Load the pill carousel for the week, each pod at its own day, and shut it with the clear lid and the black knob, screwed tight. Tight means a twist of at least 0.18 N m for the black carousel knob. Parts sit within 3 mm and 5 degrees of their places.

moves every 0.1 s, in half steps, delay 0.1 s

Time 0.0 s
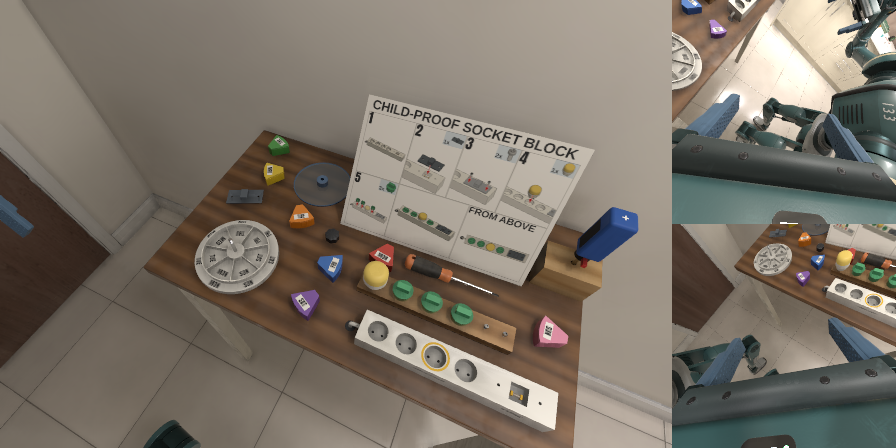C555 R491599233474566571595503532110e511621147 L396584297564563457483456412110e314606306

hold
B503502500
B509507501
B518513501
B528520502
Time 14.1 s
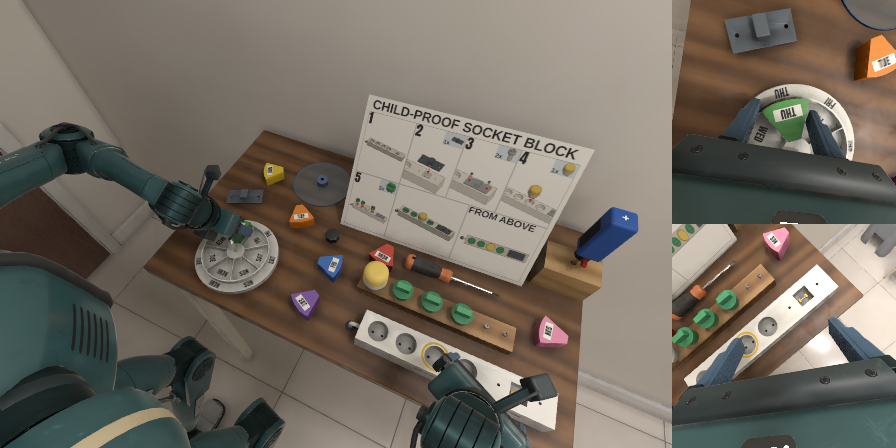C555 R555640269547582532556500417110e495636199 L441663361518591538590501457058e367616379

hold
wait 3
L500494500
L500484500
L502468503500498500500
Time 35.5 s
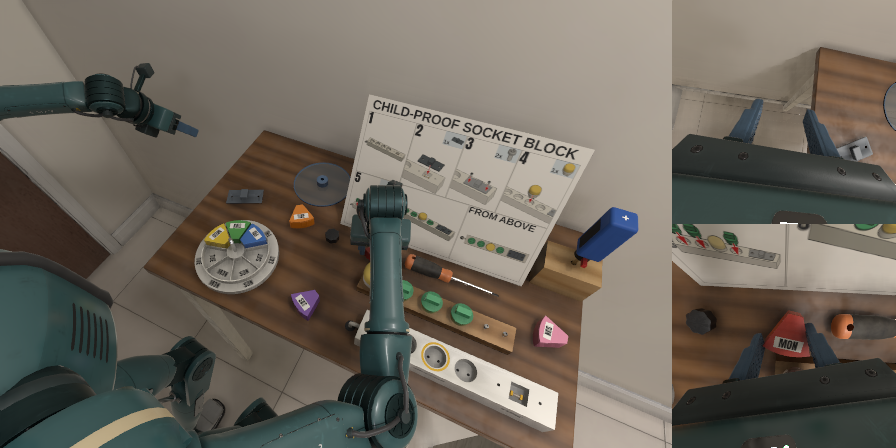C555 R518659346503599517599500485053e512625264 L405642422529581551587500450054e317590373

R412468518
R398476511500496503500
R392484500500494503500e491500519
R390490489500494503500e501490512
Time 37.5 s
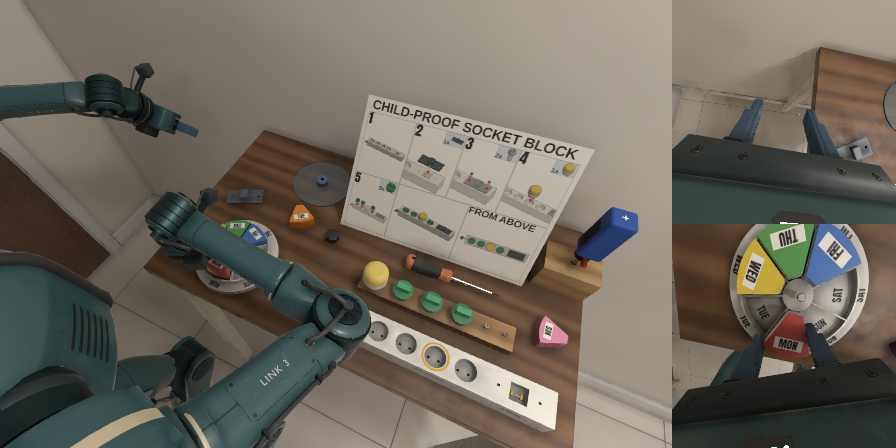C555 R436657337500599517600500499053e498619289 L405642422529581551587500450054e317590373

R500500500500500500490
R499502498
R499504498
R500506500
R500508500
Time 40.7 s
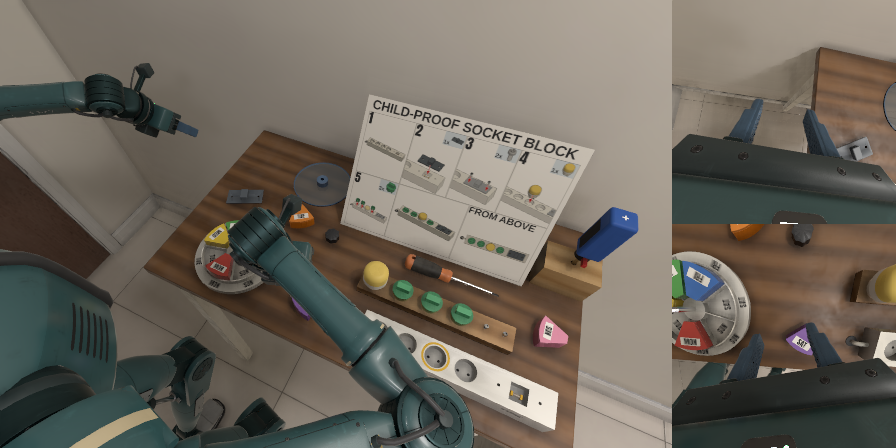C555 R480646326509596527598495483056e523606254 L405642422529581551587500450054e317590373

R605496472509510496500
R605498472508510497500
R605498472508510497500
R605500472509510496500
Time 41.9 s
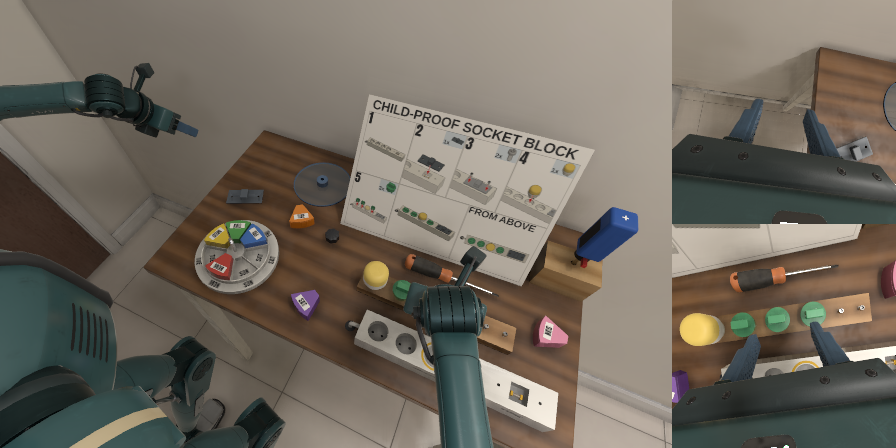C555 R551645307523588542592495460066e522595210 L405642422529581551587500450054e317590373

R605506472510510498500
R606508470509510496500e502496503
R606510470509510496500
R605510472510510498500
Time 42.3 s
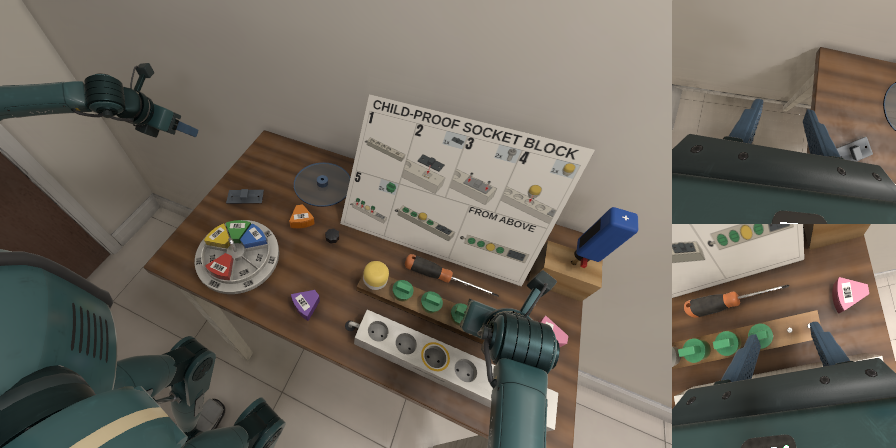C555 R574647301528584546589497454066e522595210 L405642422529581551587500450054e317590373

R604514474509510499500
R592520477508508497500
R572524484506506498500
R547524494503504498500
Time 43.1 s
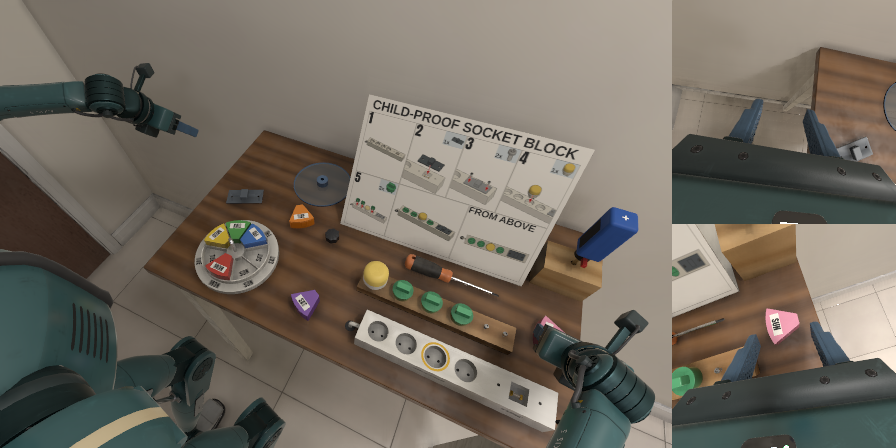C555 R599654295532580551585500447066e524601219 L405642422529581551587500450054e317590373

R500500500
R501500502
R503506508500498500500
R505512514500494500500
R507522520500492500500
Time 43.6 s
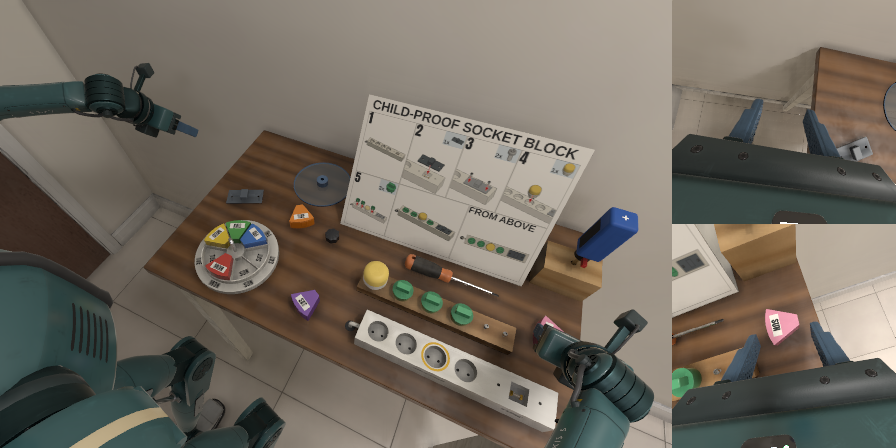C555 R599655296531580551585500448066e524602222 L405642422529581551587500450054e317590373

R508526521500494500500
R507530517500496500500
R506528513
R506522508
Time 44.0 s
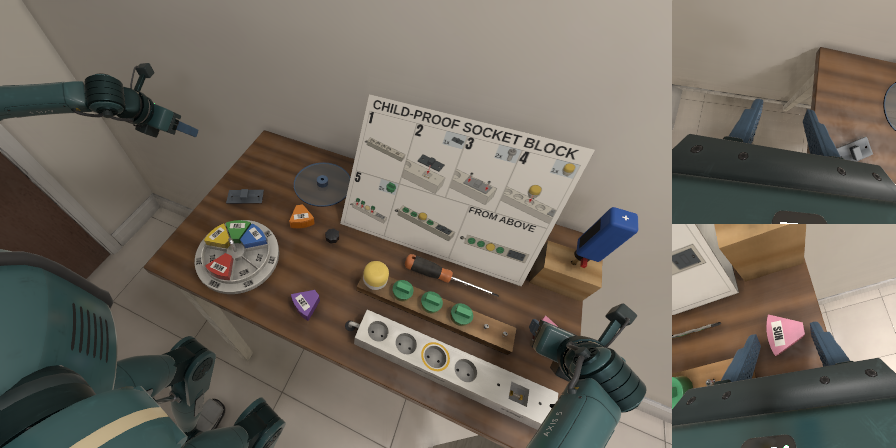C555 R601660300529580553588500452066e524604227 L405642422529581551587500450054e317590373

R503516505
R502508503
R501502502499500498500
hold
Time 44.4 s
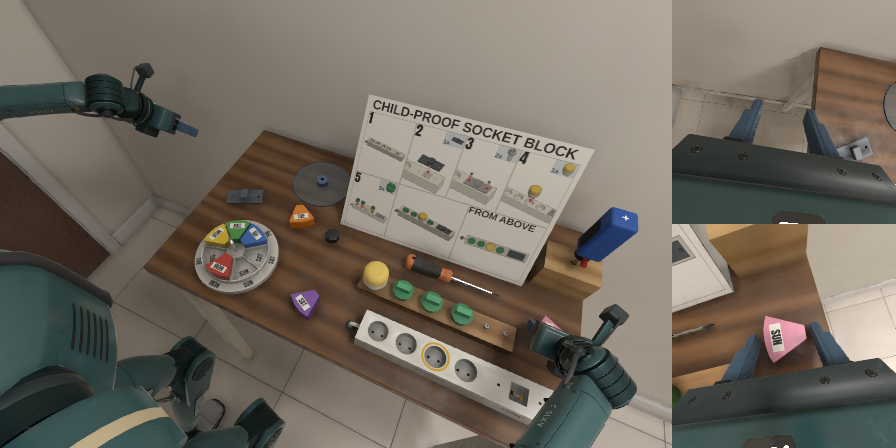C555 R601663302529580553588500452066e524606230 L405642422529581551587500450054e317590373

R499500498500500500482
hold
hold
hold
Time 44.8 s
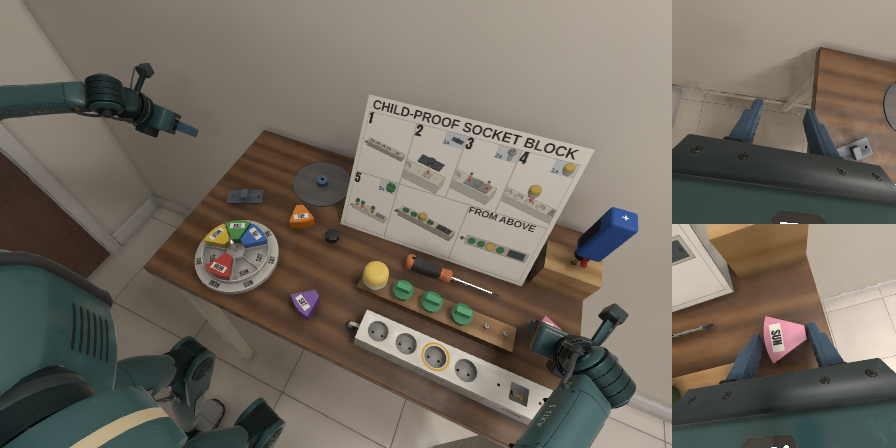C555 R601663301529580553588500452051e524606230 L405642422529581551587500450054e317590373

hold
hold
R498492501500500500497
R495484503500498500500
R479468512500490500500
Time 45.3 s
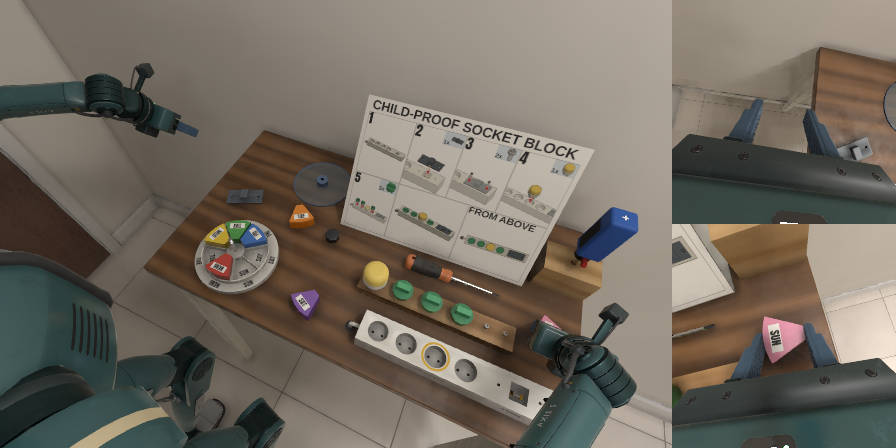C555 R601662302529580553588500452051e524605229 L405642422529581551587500450054e317590373

R462454522500480500500
R439446535500470500500
R422446545500462503500
R411454551500458503500
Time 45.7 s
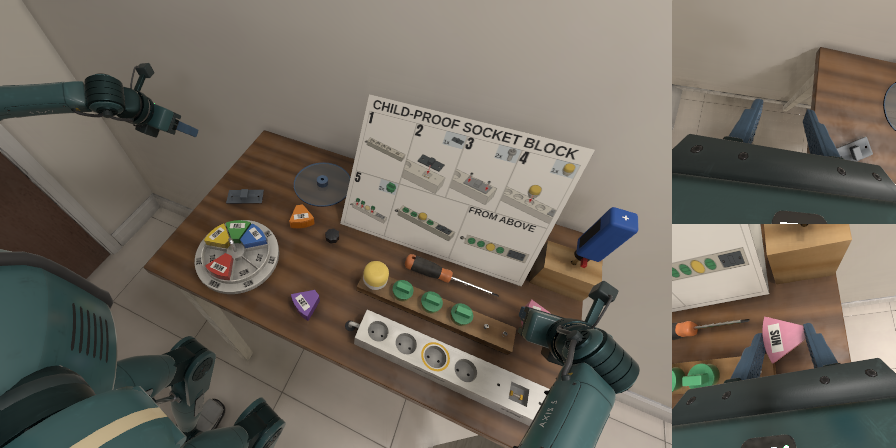C555 R589651308518580557596500471051e525602225 L405642422529581551587500450054e317590373

R405458552500454503500
R402464552500452503500
R399470551501452502500
R395476549501450502500
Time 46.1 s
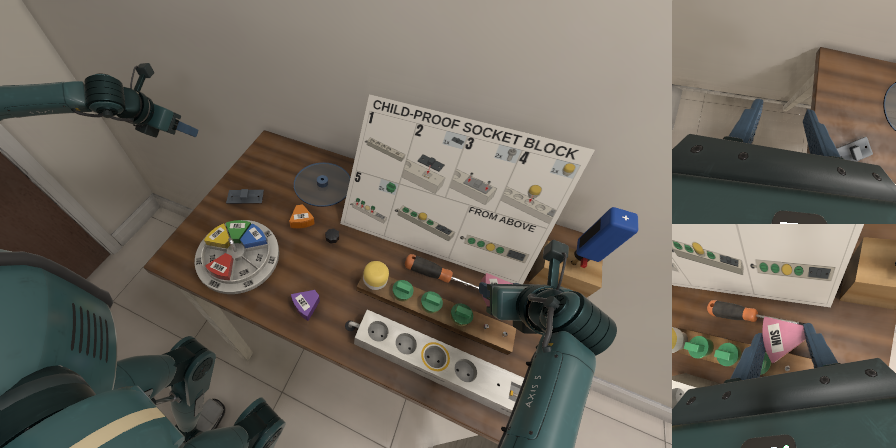C555 R568643319497580560600500506051e525601225 L405642422529581551587500450054e317590373

R395476545500450500500
R393478543498450501500
R392482542500448503500e504498534
R392486537500448503500
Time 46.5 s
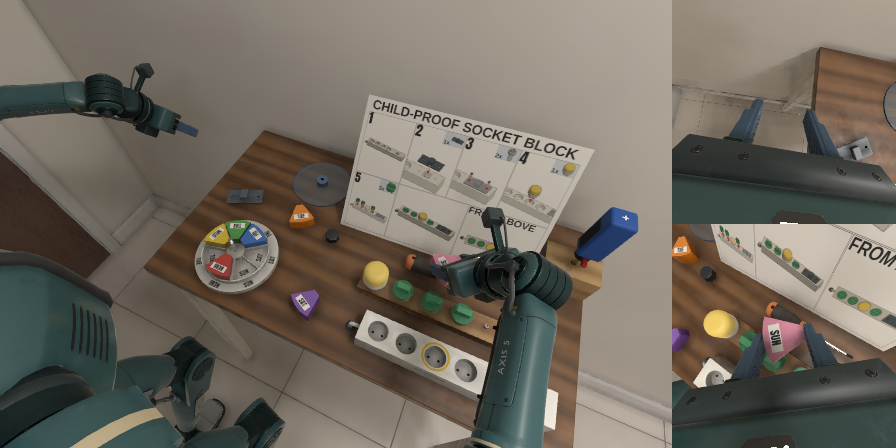C555 R545638328475580554591500542051e526601231 L405642422529581551587500451054e317590373

R389486534501448502500
R389490529501450502500
R389492527498450501500
R386494522498448501500
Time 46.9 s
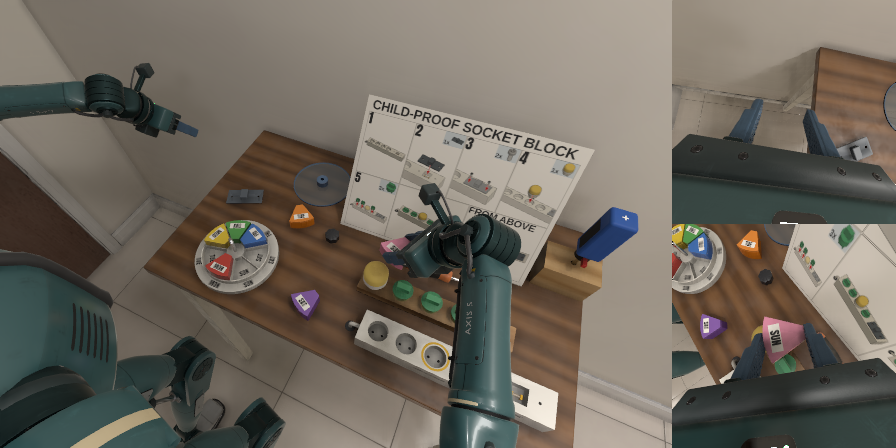C555 R521636334457580541569500573051e526602239 L405642422529581551587500450054e317590373

R386498519501448502500
R387502513501448502500
R388504511498448501500
R388504508498448501500
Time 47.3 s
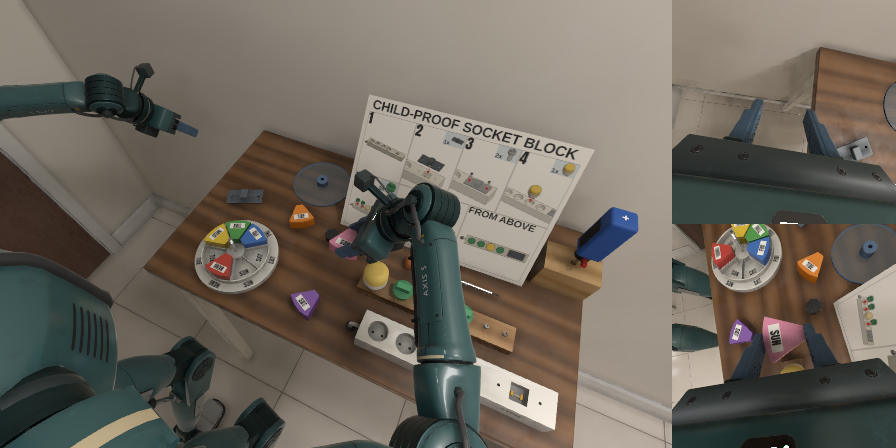C555 R497636337444580521536500593051e524605251 L405642422529581551587500450054e317590373

R390508507501450502500
R390512504501450502500
R391518501498450501500
R394522499498452501500
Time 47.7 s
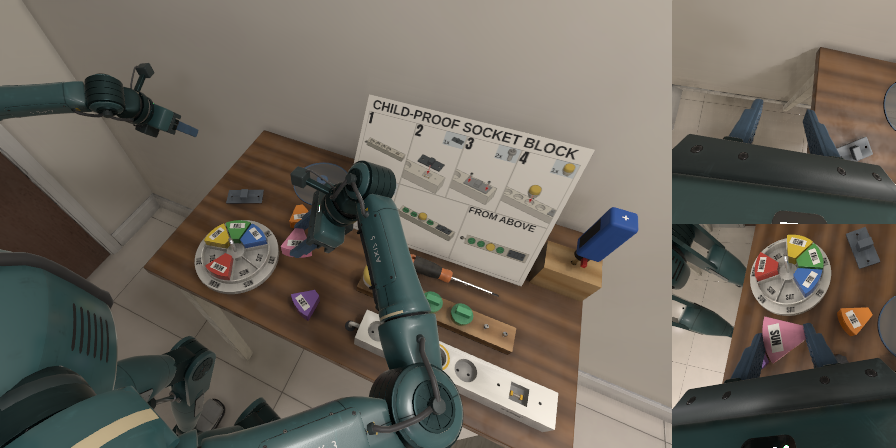C555 R474639338440580499499500600051e519608265 L405642422529581551587500451054e317590373

R396528498500452500500e466508566
R403538495500454500500e461514562
R414542497501460502500e459520556
R436546496500470503500
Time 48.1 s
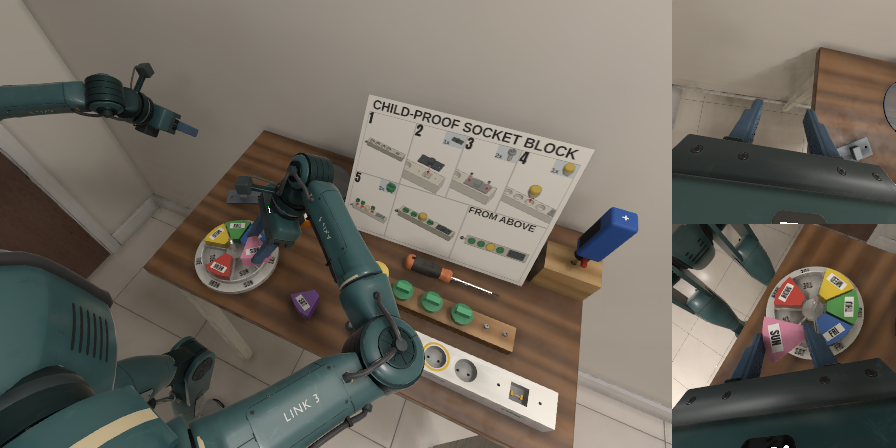C555 R453646337443580479466500594051e511611279 L405642422529581551587500451054e317590373

R459542497500482500500
R479534498500492500500
R493528500
R501518502500500500500
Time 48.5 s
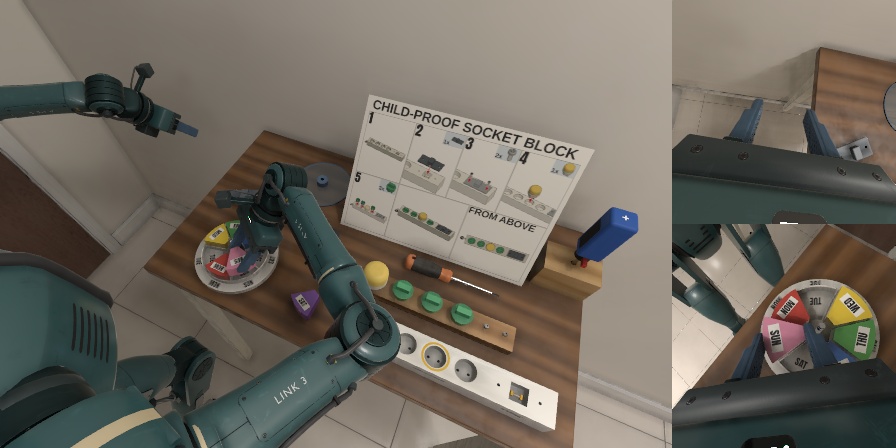C555 R447654337445580474458500591051e507615282 L405642422529581551587500450054e317590373

R500512500
hold
hold
hold
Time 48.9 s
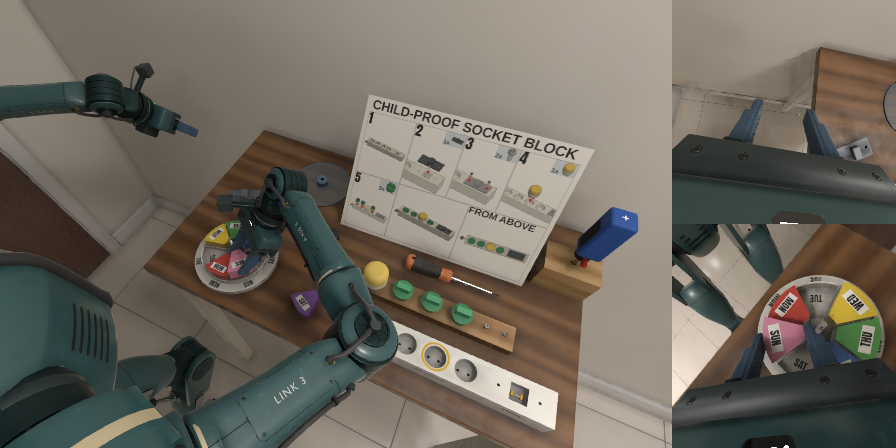C555 R447656337445580474458501591051e507615282 L405642422529581551587500450054e317590373

R502500499500498500490
R500500497
R499502498500498500500
R499506498
R499508498
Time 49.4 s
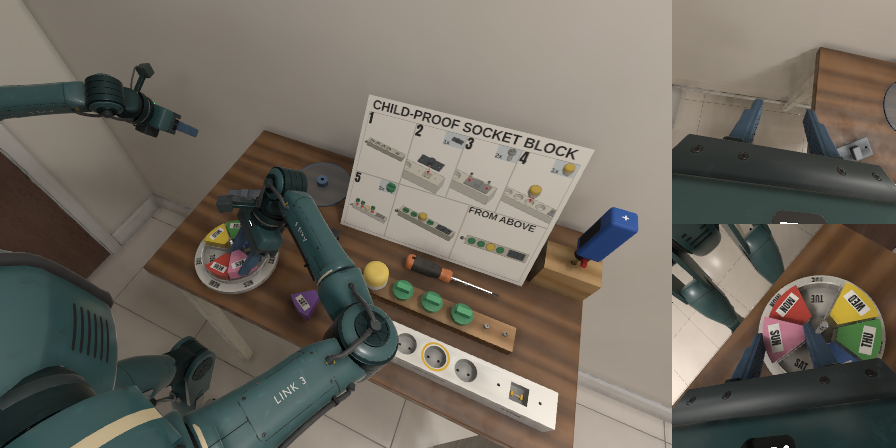C555 R447656337446580473457500590050e506615282 L405642422529581551587500450054e317590373

R500510500
R500510500
R500512500
R500510500
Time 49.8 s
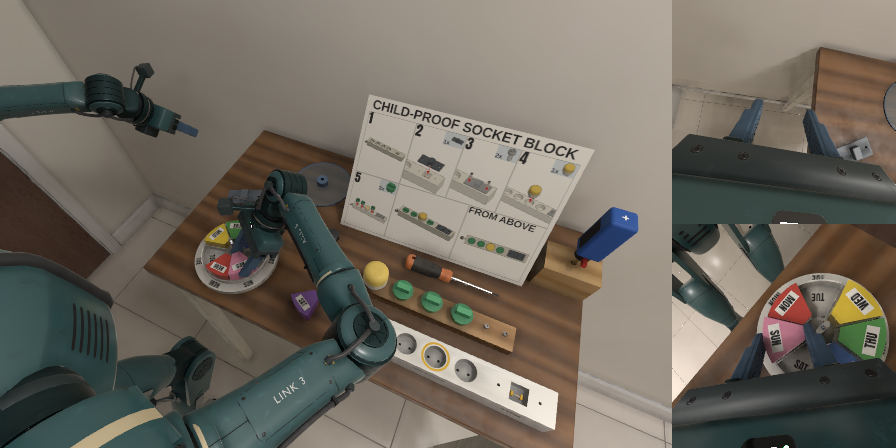C555 R447658337446580473456500590050e506616282 L405642422529581551587500450054e317590373

R500506500
R500502500500500500515
R502502499500500500504
hold
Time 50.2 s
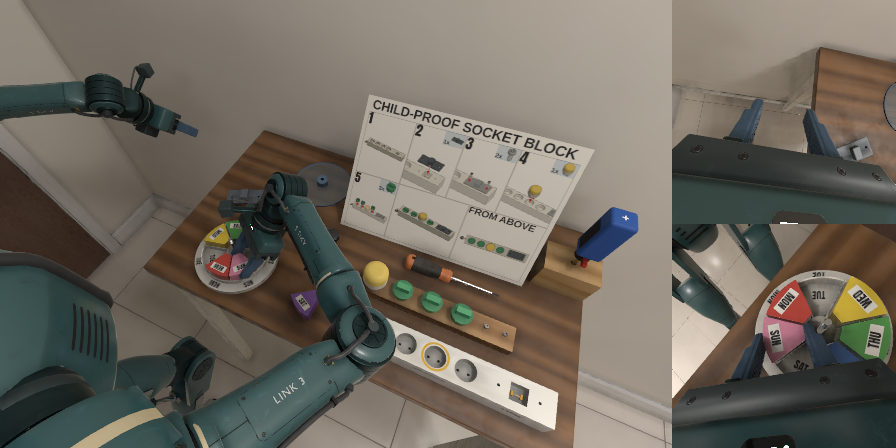C555 R447659337446580473456500590052e506617282 L405642422529581551587500450054e317590373

R500500500
hold
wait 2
R500494500 L513498491500504500500
R500484500 L531498478498510501500
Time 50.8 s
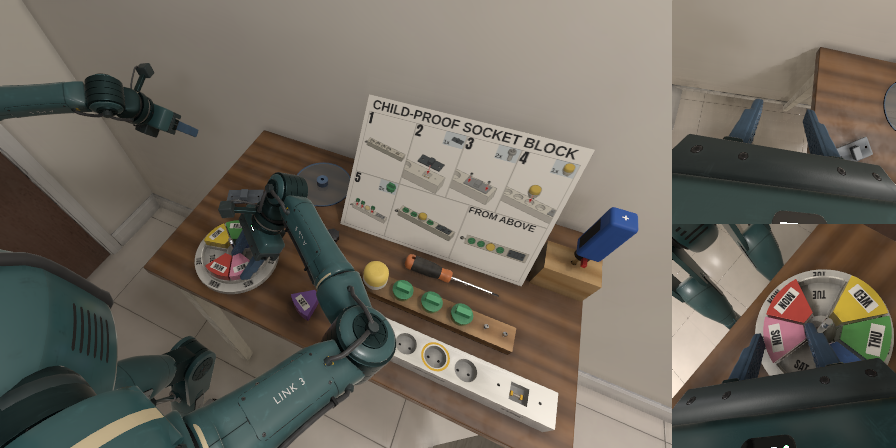C555 R447659337446580473456500590054e506617282 L405642422529581551587500450054e317590373

R504470499500502500500 L557498463498520501500
R510458498500508500500 L575500450500528500500
R527454493500522500500 L587504439501532502500e549504524
R545458488500538500500 L593506434501534502512e556500527
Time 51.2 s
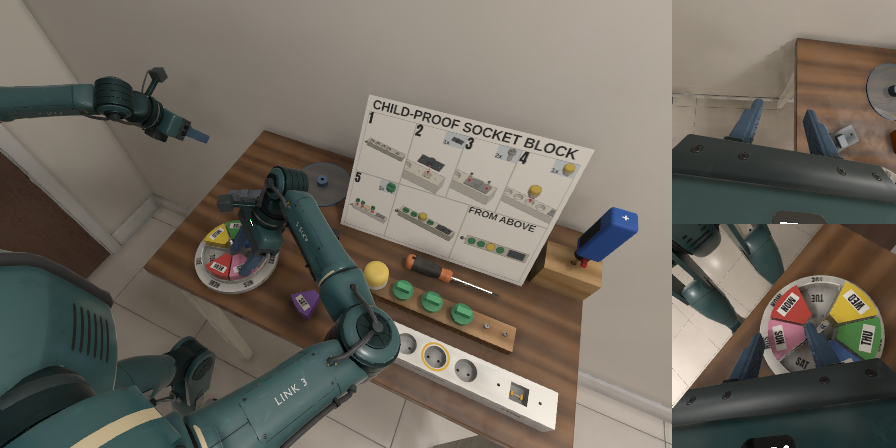C555 R448653337445580475459500591054e508614281 L416641415536581546579500439054e323591376

R566470483500552500500 L597508432498536501500e564508526
R577482480500560500500 L595508433498536501500e565512523
R581484480500564500500 L593510434500534500500e568508520
R581488480499562498500 L593512434500534500500
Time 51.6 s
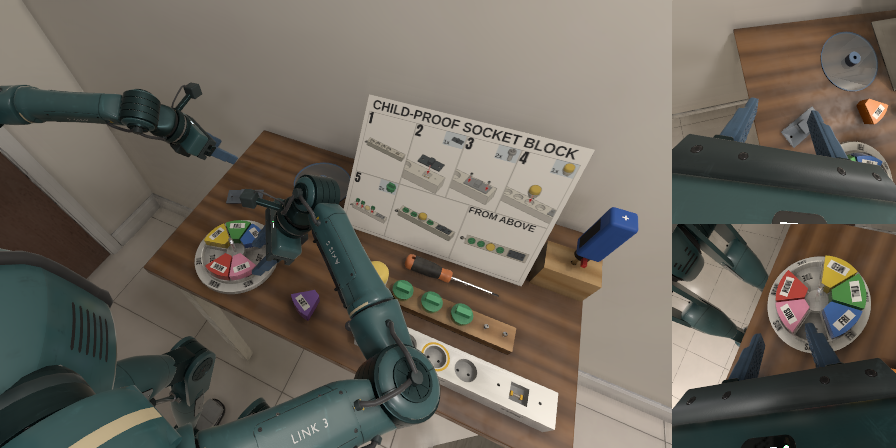C555 R461646333440580496493500600054e518611264 L436643401545582535561500421066e336592381

R584486480499562498500 L594514432500534500500
R585490479500564500500 L592516433499534498500
R588490479500564500500 L592518433500534500500
R588490479500564500500 L589520435500534500500e583508500
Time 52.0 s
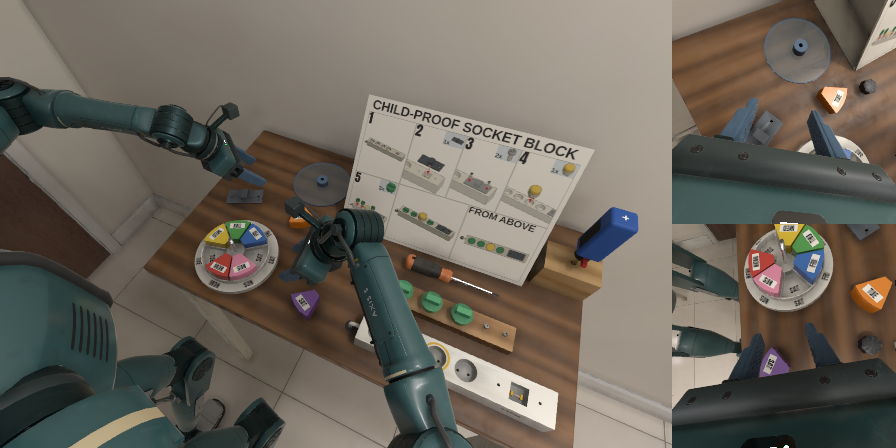C555 R481644328447581527545500589054e525607237 L458647385553582521536500407066e357596384

R587490478500562500500 L580526444500530500500
R587490478500562500500 L567528456500524500500
R590492476499564498500 L545526471500516500500
R590492476499564498500 L524518486499508498500
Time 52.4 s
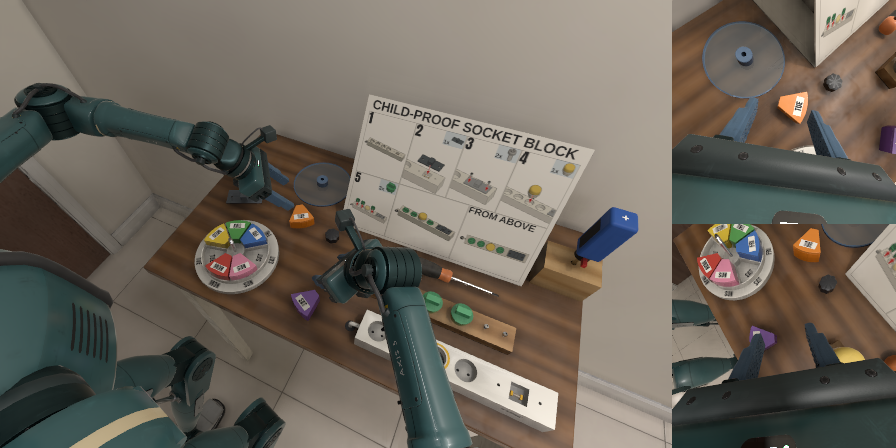C555 R500642324465581548581501559054e524601220 L475652373556582510516500401066e371599383

R589492474499562498500 L509510496
R591494473500562500500
R593494472500564500500 L500500500500500500500
R593494469499564498500
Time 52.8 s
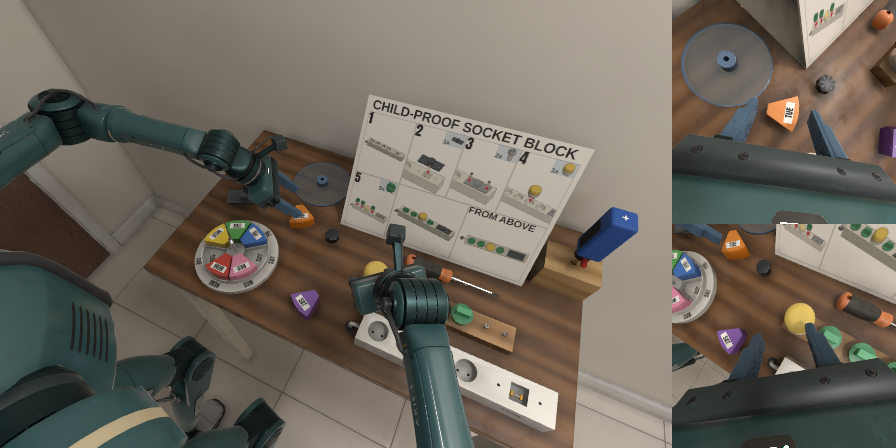C555 R517640319487581557598501521054e522597212 L477654372557582508515500401066e372600383

R589494469499562498500
R590496468499564498500
R592498467500564500500
R592498467500564500500
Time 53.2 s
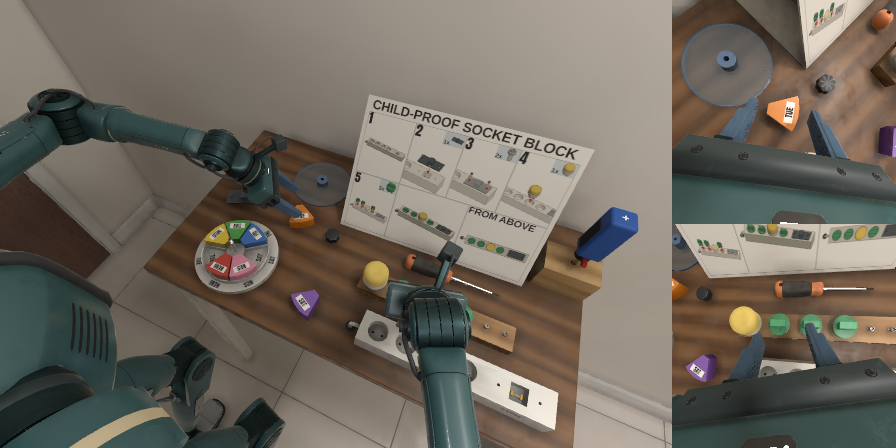C555 R537639312515581557597500474054e520594206 L476654372557582508514500401066e372600383

R587500468499562498500
R579502469500556497500
R559502476500542497500
R540502484499528498500
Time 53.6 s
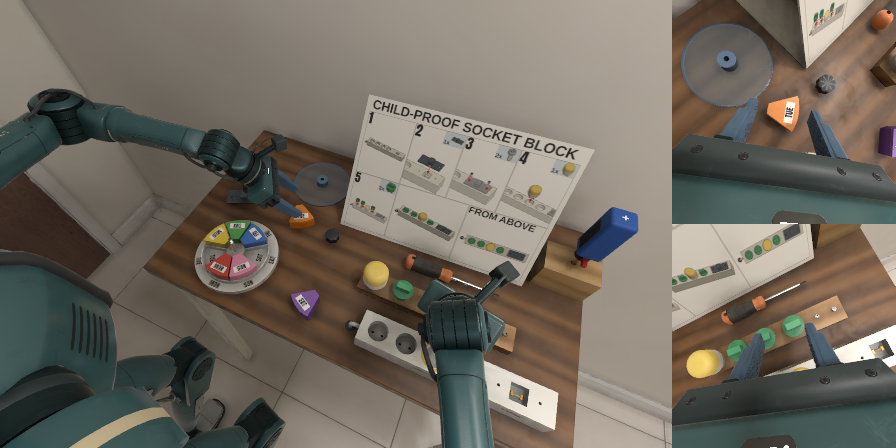C555 R557639304541581543573500431054e521595207 L476654372557582508514500401066e372600383

R520500493500514500500
hold
hold
hold
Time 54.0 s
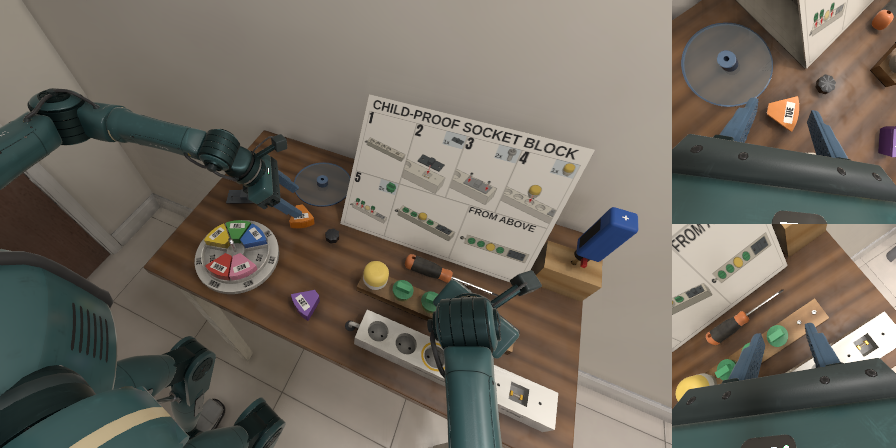C555 R561639303544581539566500425054e521595208 L476654372557582508515500401066e372600383

hold
L500510497
L499518496
L501528494500498500500
L505532497
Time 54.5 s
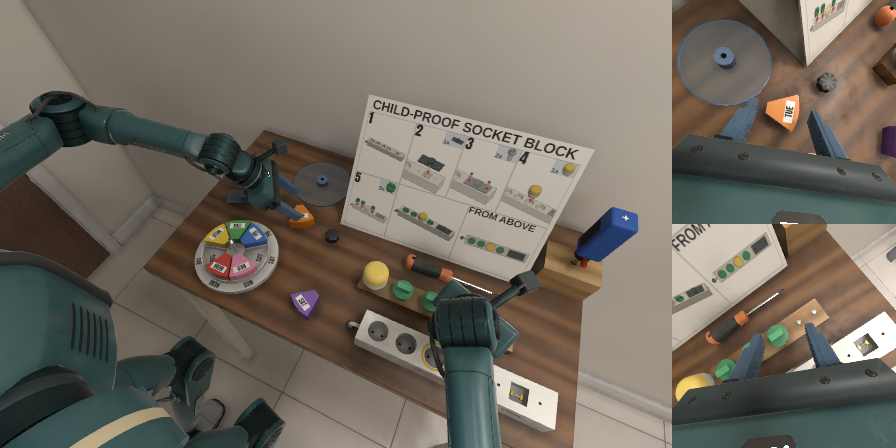C555 R561639303544581539566500425054e521595208 L477657371557582508515500401066e372602382

L509534499
L510530503
L508522501
L506516501
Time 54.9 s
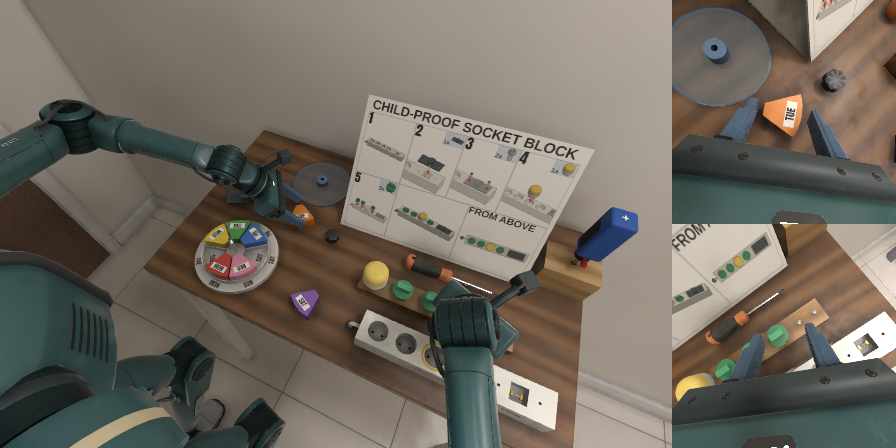C555 R561639303544581539566500425054e521595208 L478664371557582509515500401066e375605381

L504508499
hold
hold
L498500501500500500482
hold
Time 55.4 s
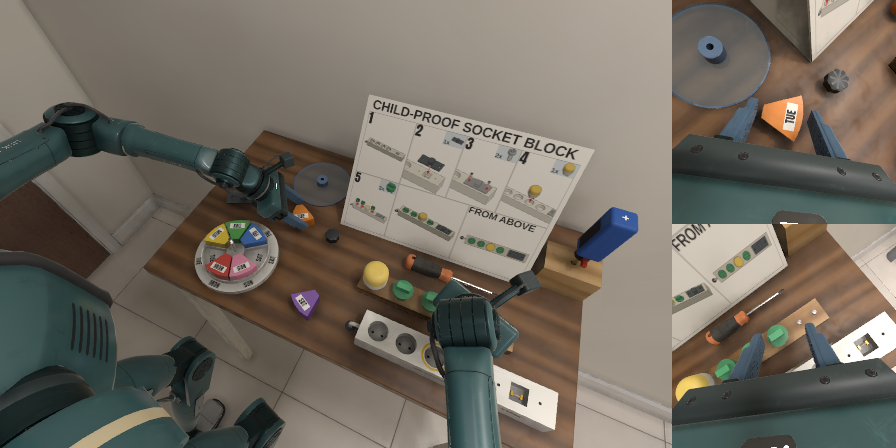C555 R561639303544581539566500425054e521595208 L479665371557582509515500401066e375606381

L500500500
hold
hold
hold
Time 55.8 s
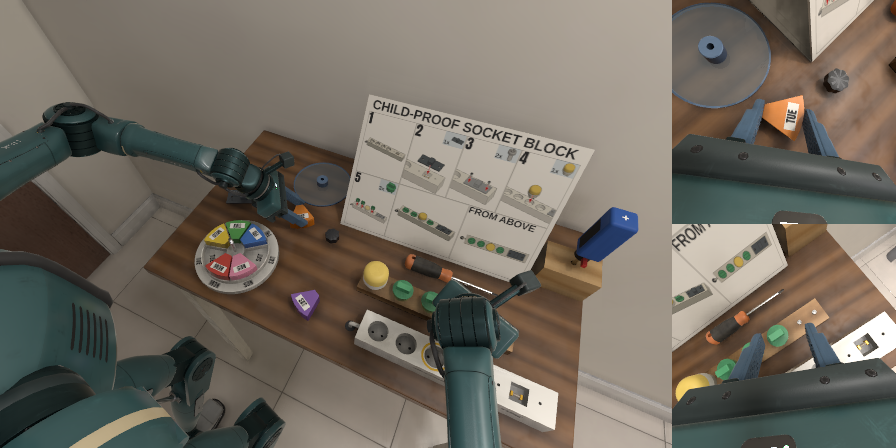C555 R561639303544581539566500425054e521595208 L479665371557582509515500401050e375606381

L498494501
L494486502500504500500
L479472508500514500500
L458462513500526500500
L435458519500540500500
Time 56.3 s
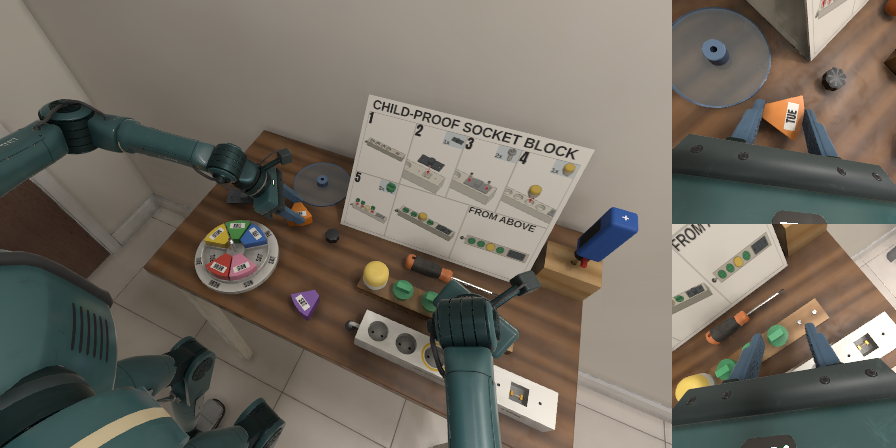C555 R561639303544581539566500425054e521595208 L476661372557582505508500400050e369602383

L418462519501550502500
L412468513500558500500
L412472503500562500500
L417478490500562500500
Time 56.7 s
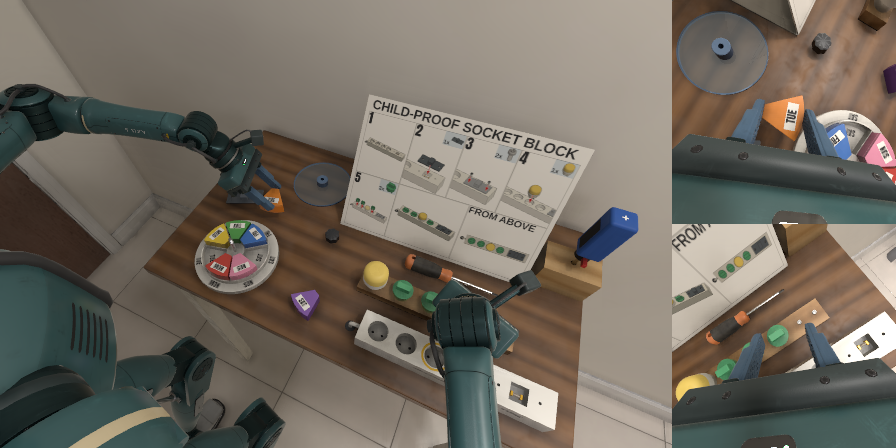C555 R561639303544581539566500425054e521595207 L458653376555582484471500404050e352597384

L424484475498562501500
L433488457498562501500
L440490442501564502500e484492499
L448496426501564502500
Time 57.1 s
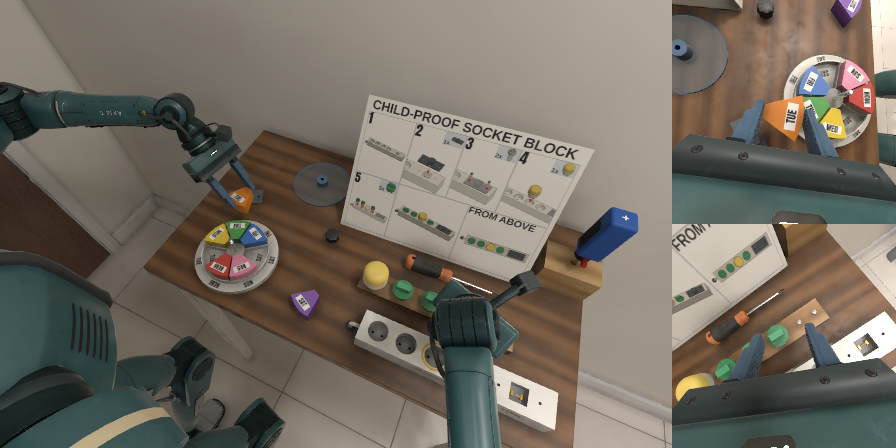C555 R561639303544581539566500425054e521595207 L443649370542582462432500426050e345597383

L455500415498562501500
L463510409498558501500
L470516409498554501500
L479522429498542501500
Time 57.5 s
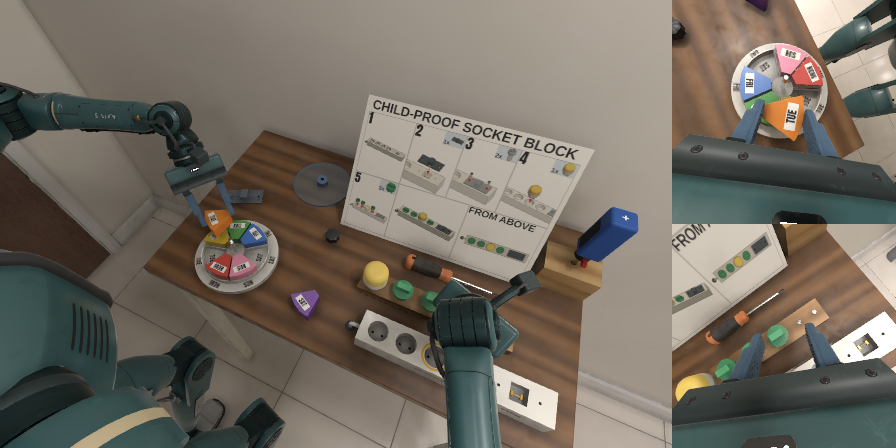C555 R561639303544581539566500425054e521595207 L434650352522582447407501463050e348599383

L487526453500526500500
L494526477500512500500
L497524492
L500518500
